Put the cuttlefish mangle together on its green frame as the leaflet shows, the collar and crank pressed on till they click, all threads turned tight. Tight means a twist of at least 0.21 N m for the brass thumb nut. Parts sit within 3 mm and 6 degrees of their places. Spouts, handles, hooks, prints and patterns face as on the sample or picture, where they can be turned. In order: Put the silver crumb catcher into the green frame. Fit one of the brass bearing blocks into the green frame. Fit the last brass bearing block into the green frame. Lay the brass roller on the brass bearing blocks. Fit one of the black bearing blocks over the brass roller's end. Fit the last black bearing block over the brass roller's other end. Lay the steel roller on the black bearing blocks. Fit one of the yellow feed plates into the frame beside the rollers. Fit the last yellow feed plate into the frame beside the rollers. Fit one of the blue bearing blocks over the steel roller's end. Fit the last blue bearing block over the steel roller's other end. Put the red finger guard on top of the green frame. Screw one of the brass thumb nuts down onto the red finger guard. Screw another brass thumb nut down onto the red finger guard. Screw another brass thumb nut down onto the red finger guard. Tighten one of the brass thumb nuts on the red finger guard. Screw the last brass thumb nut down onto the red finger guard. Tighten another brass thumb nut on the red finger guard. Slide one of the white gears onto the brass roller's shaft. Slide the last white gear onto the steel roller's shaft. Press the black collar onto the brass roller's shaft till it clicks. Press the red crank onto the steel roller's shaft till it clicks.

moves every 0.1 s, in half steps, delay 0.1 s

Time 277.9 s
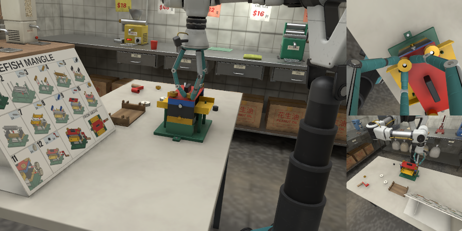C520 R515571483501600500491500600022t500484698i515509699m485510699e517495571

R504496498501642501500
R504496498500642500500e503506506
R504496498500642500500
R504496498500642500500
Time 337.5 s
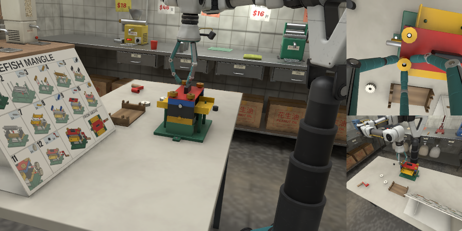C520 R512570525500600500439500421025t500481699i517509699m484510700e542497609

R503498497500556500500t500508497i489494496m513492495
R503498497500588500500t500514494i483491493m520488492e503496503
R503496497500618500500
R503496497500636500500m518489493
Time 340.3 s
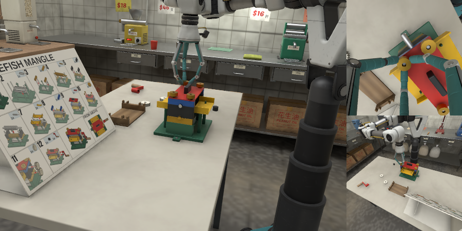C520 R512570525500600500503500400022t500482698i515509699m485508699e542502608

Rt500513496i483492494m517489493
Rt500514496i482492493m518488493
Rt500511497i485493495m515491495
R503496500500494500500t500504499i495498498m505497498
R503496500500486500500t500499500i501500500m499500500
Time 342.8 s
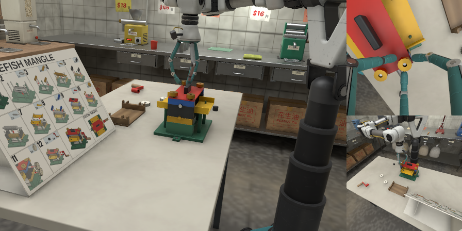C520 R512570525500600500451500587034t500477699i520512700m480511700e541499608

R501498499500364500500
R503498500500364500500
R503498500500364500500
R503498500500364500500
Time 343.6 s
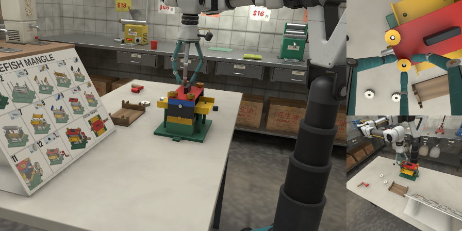C520 R512570525500600500415500448034t500477699i520512700m480511700e541498608

R501496499500486500500
hold
hold
R504498498500504500500t500502501i497498500m503499500
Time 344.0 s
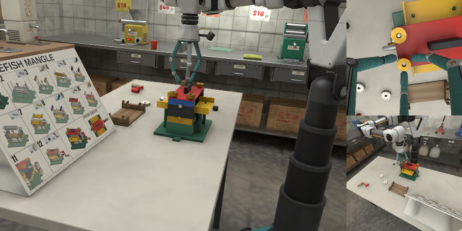C520 R512570525500600500418500443034t500477699i520512700m480511700e541498608

R504498498500508500500t500504501i495497500m505497500
R504498498500512500500t500505500i495497500
R501498499500516500500t500502499i499499499m501499499
R501498499500532500500t500506498i493496497m507496497
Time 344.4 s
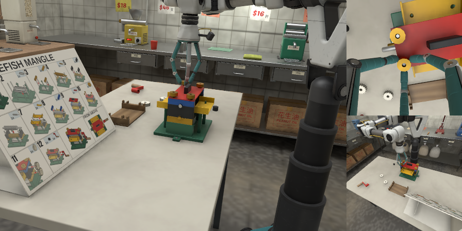C520 R512570525500600500415500448026t500481700i516509700m483510700e541498608

R503498497500554500500t500511496i486492494m515491494e506494508
R504498498501588501500t500514495i482491493m518489493
R503496497501616501500
R503496497500634500500i481491493m517488493
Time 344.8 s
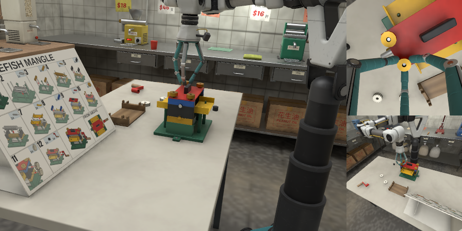C520 R512570525500600500400500493022t500483698i515508699m485510699e541498608

R503496497500640500500t500513496m517487493
R503496497500642500500i481491493m518487493
R503496497500642500500t500514496i480490493e504498504
R503496497500642500500t500514495i480490492m519486492
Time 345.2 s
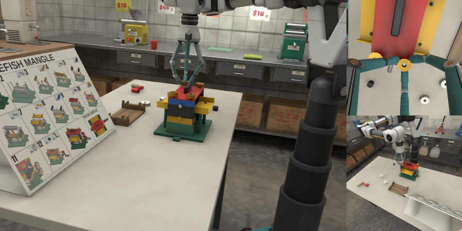C520 R512570525500600500430500572022t500483698i515508699m485510699e541499608

R503496497500642500500t500514495i479489492m520486492
R503496497501642501500t500515495m520485491
R503496497501642501500i477488491m521485491
R503496497500642500500t500516494i476488490m523484490
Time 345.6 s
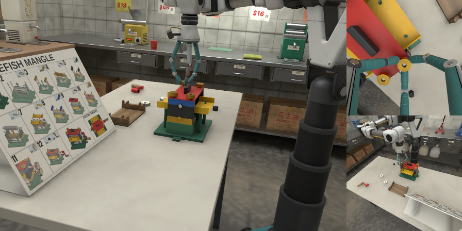C520 R512570525500600500511500599021t500484698i515508699m485510699e541499608

R504496498500642500500t500517494i475487489m524483489
R504496498500642500500e506496505
R503496497500642500500i474487489
R503496497500642500500
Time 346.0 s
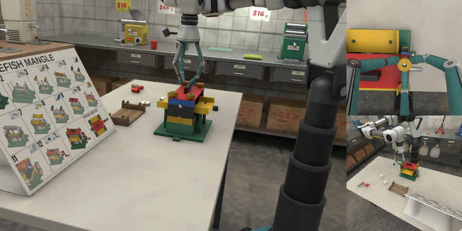C520 R512570525500600500583500555021t500484698i515508699m485510699e542500608

R503496497500642500500
R503496497500642500500
R503496497501642501500
R503496497501642501500
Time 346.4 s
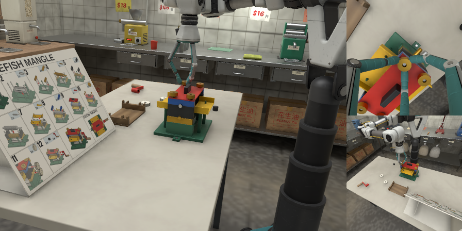C520 R512570525500600500596500471021t500484698i515508699m485510699e542501608

R503496497500642500500e506498505
R503496497500642500500
R503496497500642500500
R503496497500642500500
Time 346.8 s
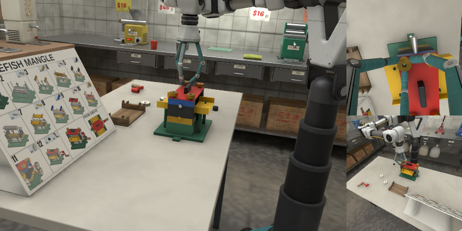C520 R512570525500600500539500408021t500483698i515508699m485509699e542501608

R503496497500634500500
R503496497500594500500i474489489
hold
hold
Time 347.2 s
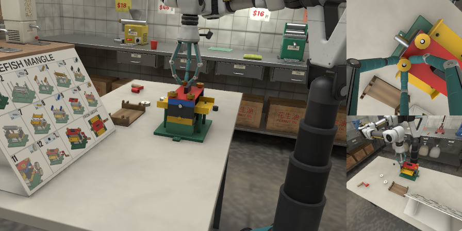C520 R512570525500600500478500403021t500483698i514508699m485509699e542502608

hold
hold
R501496499501494501500t500509497i487494495m512492495
R501496499501486501500t500499500i500500501m500500501
R503496497500468500500i501500500m499500500
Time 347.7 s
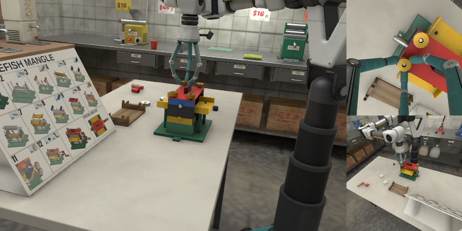C520 R512570525500600500479500402022t500483698i515509699m484509699e542502608

R501498499500446500500t500499500i501501500m499501500
R501498499500416500500t500499499i501501499m499502499
R501498499500390500500t500499500i501501500m499502500e503488506
R503498497500374500500t500499500i501500500m499501500
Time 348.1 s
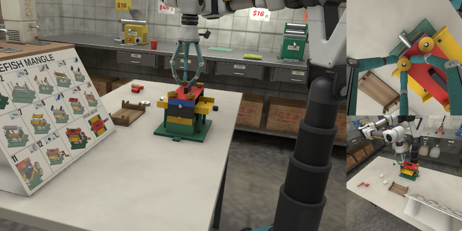C520 R512570525500600500517500401027t500480698i517511699m482510699e542502608

R504500498500370500500
R504500498500368500500i502500500m499500500
R503498500500368500500
R501498499500368500500t500499501i502501500m499501500
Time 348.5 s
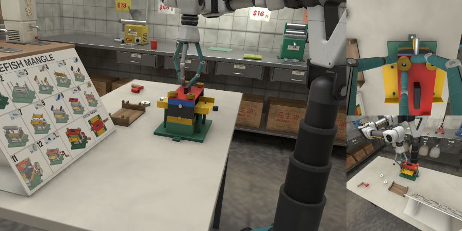C520 R512570525500600500583500444030t500479698i518511699m481511699e542501608

R503498497500368500500m499501500
R503498497499368501500t500498500
R503498497499368501500t500499500i501500500e505488507
R504498498499368501500
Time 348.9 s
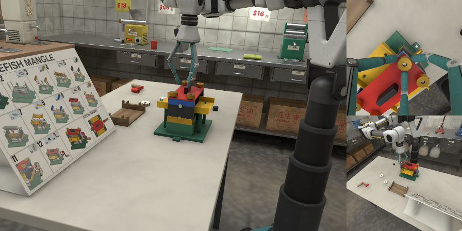C520 R512571525500600500598500522033t500477699i520511699m480512699e542500608

R504496498500374500500
R503498497500412500500
hold
hold
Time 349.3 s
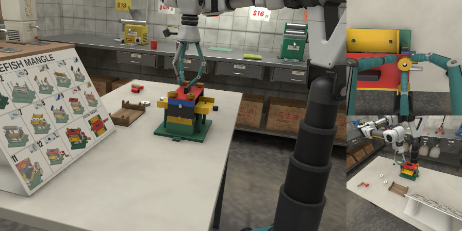C520 R512571525500600500563500578033t500477699i520511699m480512699e541500608

hold
hold
R503496500500502500500t500504500i496498500m503498500
R503496500500506500500
R504496498500510500500t500504500m503498500
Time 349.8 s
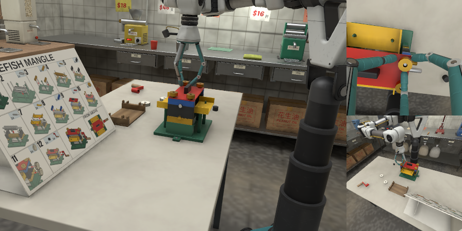C520 R512571525500600500562500579029t500479699i518510699m482511699e542500608

R503498497500518500500t500504500i496498500m503498500
R503498497501534501500i500501500m504498500
R503498497501554501500t500504499i493496498m506496498
R504498498500582500500t500508497i486492495m512492495
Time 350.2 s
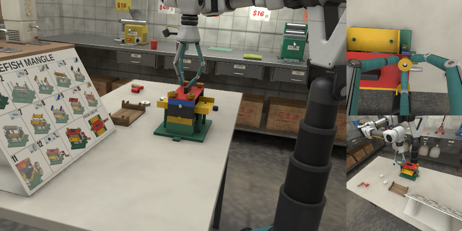C520 R512570525500600500573500569025t500483699i518510700m484510700e541500608

R503498500500604500500t500512495i480489492m516488493
R503498500500618500500i480491493m515489494
R501498499500624500500t500512496i481492493
R503496497500624500500e504496504
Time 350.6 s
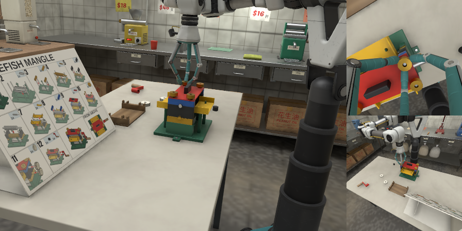C520 R512571525500600500599500512022t500483698i516508699m486509699e542501608

R504496498500624500500
R504496498500624500500
R504498498500624500500
R504498498500626500500t500513496i480491493m516489494
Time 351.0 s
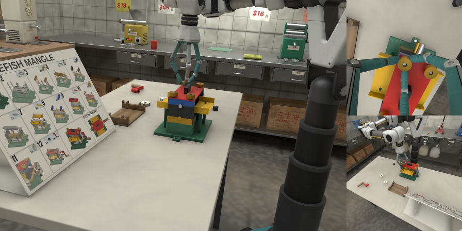C520 R512571525500600500580500440022t500483698i516508699m485509699e542501608

R503498497501626499500t500515495i478490492m519488492
R504496496501624499500t500518494i476489490m522487490
R503496497500616500500i475488490m523486490
R504496496500582500500
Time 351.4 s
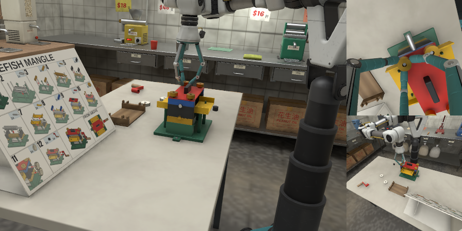C520 R512571525501600500515500401021t500483698i516508699m485508698e542503608

hold
hold
R503496497500502500500
hold
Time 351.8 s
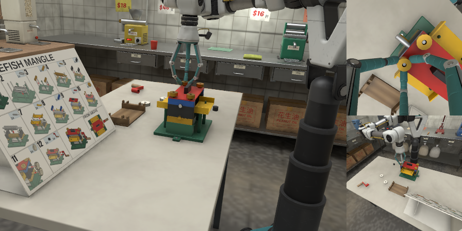C520 R512571525501600500488500401021t500483698i515508699m485508699e542503608

Rt500514495i482491493m518490493
R503496497500494500500t500505499i494497498m506497498
R503496497500484500500t500499500i501500500m499500500
R503498497500466500500t500499500i501501500m499501500e505490507
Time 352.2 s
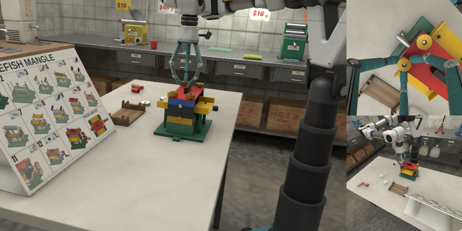C520 R512571525501600500491500400024t500482699i516509699m484508699e542503608

R503498497499444501500t500499500i501501500m499501500
R501498499499412501500t500499500i502501500m499502500
R501498499500384500500t500499500
R501498499501366501500t500499499
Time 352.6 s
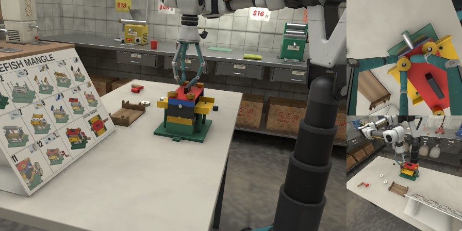C520 R512571525500600500539499408028t500479699i518510699m482510699e542502608

R503498497501360501500t500499500i501501500m499501500
R503496497500360500500t500499500i501501500m499501500
R504496498500360500500t500499501i501501500m499501500
R501498499500358500500m499501500e503490506
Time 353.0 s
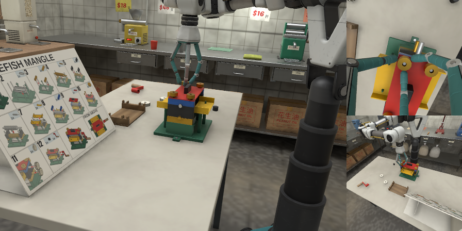C520 R512571525500600500595500470031t500478699i519511699m481511699e542502608

R501498499499358501500t500499500
R501498499500358500500t500499500
R504498498500360500500i501500500
R504498498500358500500
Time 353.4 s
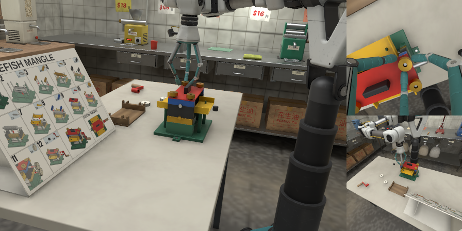C520 R512571525500600500584500554033t500477699i520511699m480511699e541500608

R504498498500358500500
R504496498500358500500e505490507
R504496498500360500500
R503498497500360500500
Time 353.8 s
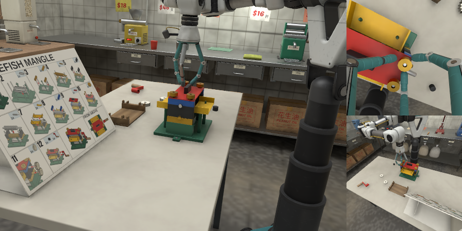C520 R512571525500600501512499599033t500477699i520511699m480511699e541499608

R503498497500366500500
R503498497500406500500
hold
R504498498499486499500
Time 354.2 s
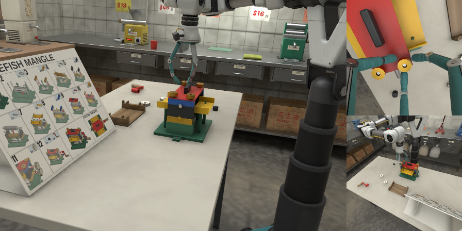C520 R512571525500600501452499588033t500477699i520511699m480511699e541499608

hold
hold
hold
R501496499501504501500t500502500i498499500m501499500
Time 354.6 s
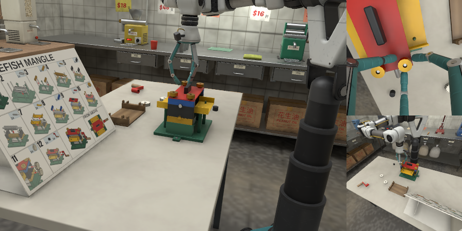C520 R512571525501600500451500587033t500477699i520511699m480511699e541499608

R501496499501506501500t500504500i496498500m503498500
R501498499500510500500t500504500
R503498497500516500500t500504500i496498500m503498500
R504498498500534500500t500504500i496498500m499501500
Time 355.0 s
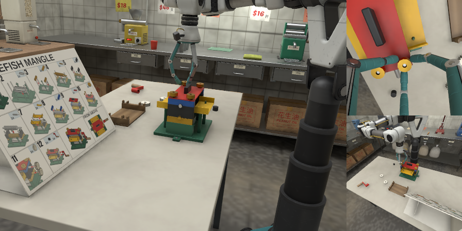C520 R512571525501600500456500590026t500482699i517509699m482510699e541499608

R503498497500554500500t500504499i494497498m506497498
R503498497500582500500t500509497i487493495m514492495e505492507
R501498499500602500500t500512495i481491492m518488493
R503496500501614501500i481492493
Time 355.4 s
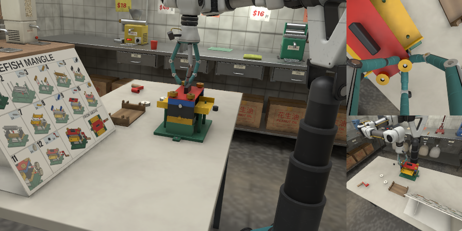C520 R512571525501600500500500600022t500484698i516508699m484510699e541499608

R503496500501618501500
R504496498501620501500i481492493
R504496498500620500500m518489493
R503496497500620500500t500512496i480492492
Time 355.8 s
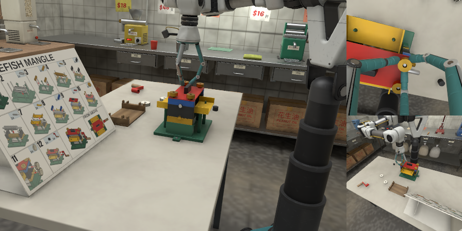C520 R512571525500600500567500574022t500484698i516507699m484509698e541500608

R503496497500620500500t500514495i477491491m520487492
R503498497500620500500t500515494i475490490m521486491
R503496497500618500500t500517494i473489489m523485490
R504496496500612500500
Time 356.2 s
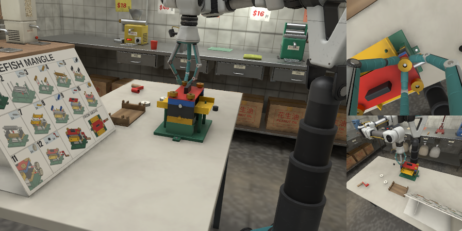C520 R512571525501600500600499510021t500484698i516507699m485510698e542501608

R504496496501602501500
R504496496501584501500i473490489m522485490e503498503
R504496496500566500500
R504496496500540500500
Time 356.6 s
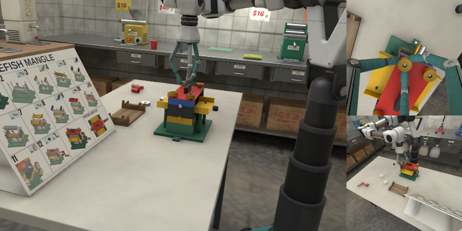C520 R512571525500600500590500456021t500484698i516507699m485510698e542501608

hold
R504496496500506500500i472492489m521484491
hold
hold
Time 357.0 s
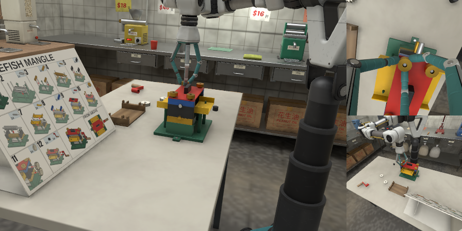C520 R512571525501600500586500448021t500484698i516507699m485510698e542501608

Rt500521492i466489485m526481487
R504496496500504500500t500533485i452481474m540472476
R504496496500506500500t500535484i450479472m543471474
R504496496499510501500i450480472
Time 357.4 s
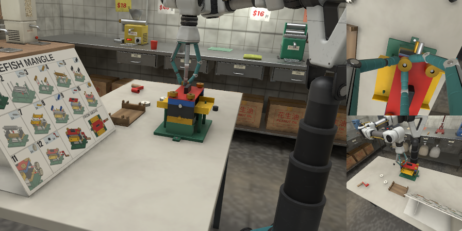C520 R512571525501600500585499447020t500485697i516507698m486509698e542501608

R504496496499514501500i449480471
R504496496500520500500
R504496496500522500500
R504496496501524501500m542470473
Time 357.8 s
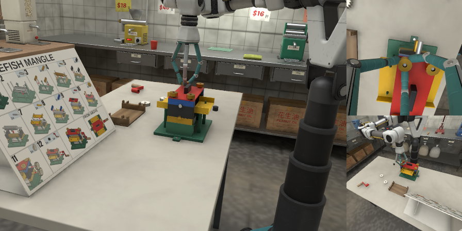C520 R512571525501600500578499438020t500485697i516506698m486510698e542501608

R504496496501524501500
R504496496500524500500
R504496496500522500500i448481471m541469474
R504496496500520500500
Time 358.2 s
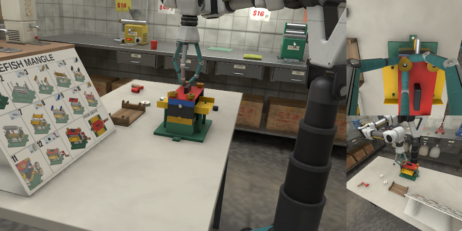C520 R512571525500600500568500427020t500485697i517506698m487510698e542502608

R504496496500518500500t501535484i447483471m540467474
R504496496500518500500
R504496496499518501500
R504496496499518501500
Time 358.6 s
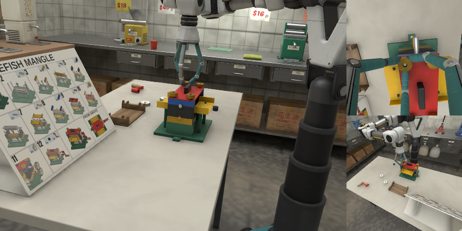C520 R512571525501600500560500420020t500485697i517506698m487510698e542502608

R504496496500516500500t501535485i446484471m539466474
R504496496500516500500
R504496496500516500500
R504496496500516500500
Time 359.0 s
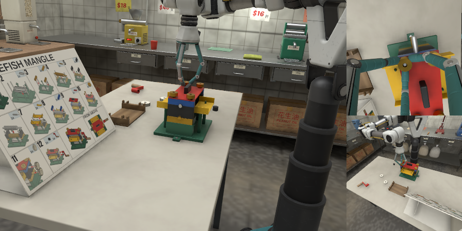C520 R512571525501600500552500415020t500485698i517506698m487510698e542502608

R504496496500514500500t501535484i445485470m539465473
R504496496500514500500
R504496496499514501500
R504496496500514503500t501535485i445486471m538464474
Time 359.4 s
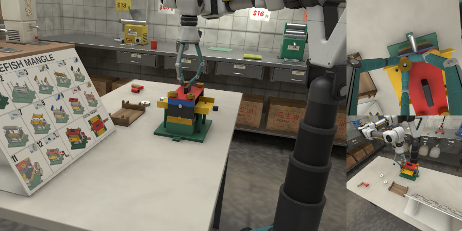C520 R512571525501600500545500411020t500485697i517506698m487510698e542502608

R504496496501512501500
R503496494500512500500t501534484i445487470
Rt501533485m542480476
R492492482t500530486i460474475m533500485
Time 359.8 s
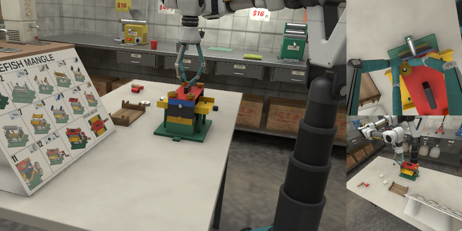C520 R514571528501600501539500408011t500491695i506508696m494484690e542502608

hold
Ri463475476
Rt500532486i460476475m537498484
Rt500524490i469481483m525493488
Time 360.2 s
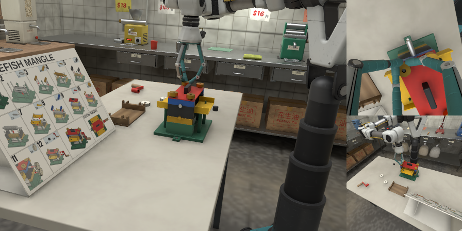C520 R514571527501600501537500407010t500491695i507504696m494484690e542502608

Rt500508497i489494495m510499497
R489492479t500499500i502507502m500499500
Rt500499499i502507501m499501499
R491492483t500500499i501506500m500503499
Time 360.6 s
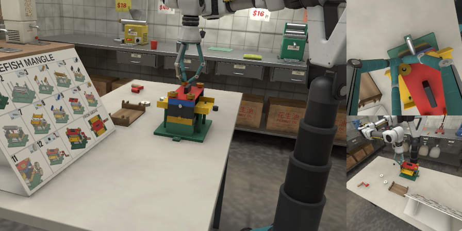C520 R513571526501600500537500407019t500486697i513498697m490482691e542502608

R495490487t500501499i499505500m500503500
R498482490t500498499i503508500m495508502
R500474492t500490502i508513502m488516506
R501468493t500487502i508515502m489521507
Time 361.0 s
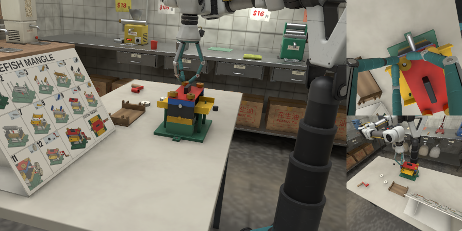C520 R512569525500600500538500407026t500480697i519506698m485492693e541502607

R503472497t500490503i505512502m492518506
R503476500t500498501i501504501m497512503
Rt500502500i499499500m498506501
Rm499503500
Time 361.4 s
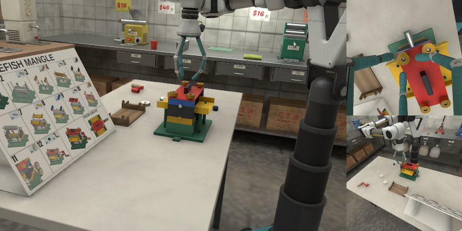C520 R512565525500600500538500408042t500472699i524515700m477512699e541501608

Rt500501500m499502500
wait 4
R503498500
hold
hold
hold
R504498498500488500500t500502500i498499500m502499500e503490503
